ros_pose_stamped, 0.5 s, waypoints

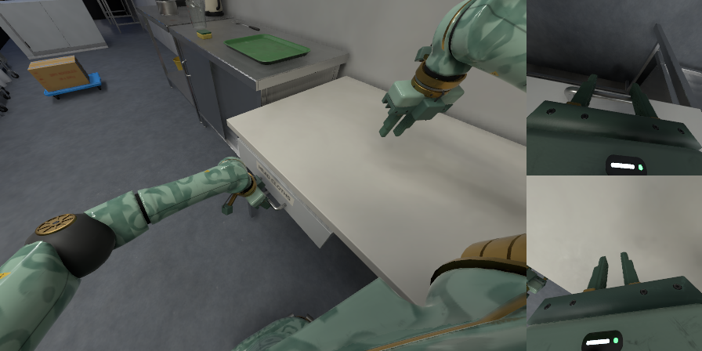R 412 -475 934, 16 -14 -98, -42 -91 6, 24. L 522 -167 671, 7 -41 -91, 98 18 0, 60. Base. Head -25 50. Camera 217 -33 1196, 58 -27 -77, -42 -91 0
right_pose: {position: {x: 0.4123, y: -0.4750, z: 0.9345}, orientation: {x: 0.972, y: -0.210, z: 0.094, w: 0.052}}
right_gripper: {position: 0.0242}
left_pose: {position: {x: 0.5218, y: -0.1671, z: 0.6712}, orientation: {x: 0.627, y: 0.750, z: -0.136, w: 0.162}}
left_gripper: {position: 0.0600}
base: {forward: 0.0000, left: 0.0000, turn_left: 0.000}
head: {pan: -0.437, tilt: 0.872}

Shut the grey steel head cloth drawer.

right_pose: {position: {x: 0.4129, y: -0.4750, z: 0.9341}, orientation: {x: 0.972, y: -0.210, z: 0.094, w: 0.051}}
left_pose: {position: {x: 0.5227, y: -0.1753, z: 0.6716}, orientation: {x: 0.628, y: 0.749, z: -0.136, w: 0.164}}
left_gripper: {position: 0.0602}
base: {forward: 0.0000, left: 0.0002, turn_left: 0.000}
head: {pan: -0.434, tilt: 0.872}
